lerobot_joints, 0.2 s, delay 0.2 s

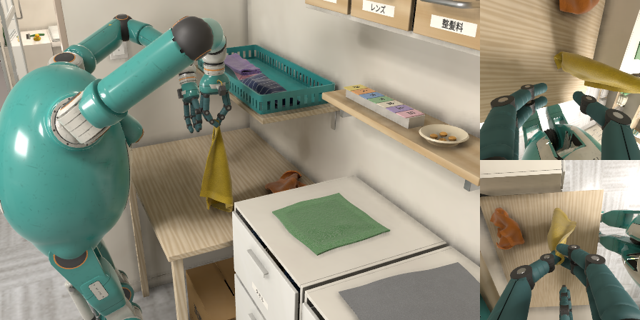R joints 130 56 -105 108 123 -72 -113, 399 -97 326, -1 2 -100, -100 1 1, 0, tips 0 -6 146, 12 3 147, -12 6 147. L joints 101 70 -91 117 -65 51 -30, 395 89 240, -2 -47 -88, 3 -88 47, 39, tips 0 29 145, 12 -27 147, -12 -27 146. Torso joints 484. Base. Camera -68 -1414 868, 34 83 -43, 92 -39 -3
{"right_j1.pos": 130.2, "right_j2.pos": 56.2, "right_j3.pos": -105.2, "right_j4.pos": 107.8, "right_j5.pos": 123.5, "right_j6.pos": -72.0, "right_j7.pos": -113.5, "right_grip.pos": 0, "right_thumb_x.pos": 0.0, "right_thumb_y.pos": -6.0, "right_thumb_z.pos": 146.3, "right_index_x.pos": 11.5, "right_index_y.pos": 2.7, "right_index_z.pos": 147.2, "right_middle_x.pos": -11.5, "right_middle_y.pos": 6.0, "right_middle_z.pos": 147.4, "left_j1.pos": 100.9, "left_j2.pos": 69.7, "left_j3.pos": -90.9, "left_j4.pos": 117.1, "left_j5.pos": -64.8, "left_j6.pos": 50.8, "left_j7.pos": -30.1, "left_grip.pos": 31, "left_thumb_x.pos": 0.0, "left_thumb_y.pos": 28.6, "left_thumb_z.pos": 145.4, "left_index_x.pos": 11.5, "left_index_y.pos": -27.4, "left_index_z.pos": 146.6, "left_middle_x.pos": -11.5, "left_middle_y.pos": -27.3, "left_middle_z.pos": 146.3, "t1.pos": 483.9, "forward.pos": 0.0, "left.pos": 0.0, "turn_left.pos": 0.0}

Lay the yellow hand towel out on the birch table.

{"right_j1.pos": 130.3, "right_j2.pos": 55.5, "right_j3.pos": -105.6, "right_j4.pos": 107.3, "right_j5.pos": 123.3, "right_j6.pos": -73.0, "right_j7.pos": -113.4, "right_grip.pos": 0, "right_thumb_x.pos": 0.0, "right_thumb_y.pos": 12.3, "right_thumb_z.pos": 136.6, "right_index_x.pos": 11.5, "right_index_y.pos": -10.6, "right_index_z.pos": 140.0, "right_middle_x.pos": -11.5, "right_middle_y.pos": -7.9, "right_middle_z.pos": 140.5, "left_j1.pos": 97.9, "left_j2.pos": 71.8, "left_j3.pos": -92.4, "left_j4.pos": 116.2, "left_j5.pos": -60.0, "left_j6.pos": 46.6, "left_j7.pos": -23.2, "left_grip.pos": 28, "left_thumb_x.pos": 0.0, "left_thumb_y.pos": 28.5, "left_thumb_z.pos": 146.3, "left_index_x.pos": 11.5, "left_index_y.pos": -26.5, "left_index_z.pos": 146.6, "left_middle_x.pos": -11.5, "left_middle_y.pos": -28.3, "left_middle_z.pos": 146.3, "t1.pos": 484.8, "forward.pos": -0.2, "left.pos": -0.1, "turn_left.pos": 0.0}
